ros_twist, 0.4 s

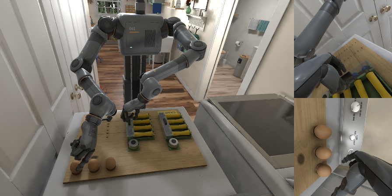R 685 -404 1036, 8 -77 -64, 98 18 -10, 63, tips 17 -8 123, 28 99 125, 6 44 75, -13 40 67. L 489 -151 1006, 2 -2 -100, 6 100 -2, 27, tips 17 -24 124, 25 -68 125, 6 -67 124, -13 -41 65. Base. Camera 1093 -257 1546, -80 25 -55, 27 96 5

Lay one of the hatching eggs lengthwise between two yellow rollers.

right_twist: {linear: {x: 0.017, y: 0.169, z: -0.019}, angular: {x: 0.00, y: 0.00, z: 0.00}}
right_gripper: {position: 0.039}
right_thumb: {thumb_x: 0.001, thumb_y: 0.033, thumb_z: 0.000}
right_index: {index_x: -0.002, index_y: -0.032, index_z: 0.000}
right_middle: {middle_x: 0.000, middle_y: 0.000, middle_z: 0.000}
right_ring: {ring_x: 0.000, ring_y: 0.000, ring_z: 0.000}
left_twist: {linear: {x: 0.002, y: 0.177, z: 0.105}, angular: {x: 0.00, y: 0.00, z: 0.00}}
left_gripper: {position: 0.024}
left_thumb: {thumb_x: 0.000, thumb_y: 0.000, thumb_z: 0.000}
left_index: {index_x: 0.000, index_y: 0.002, index_z: 0.000}
left_middle: {middle_x: 0.000, middle_y: 0.000, middle_z: 0.000}
left_ring: {ring_x: 0.000, ring_y: 0.000, ring_z: 0.000}
cmd_vel: {linear: {x: 0.000, y: 0.000}, angular: {z: 0.000}}
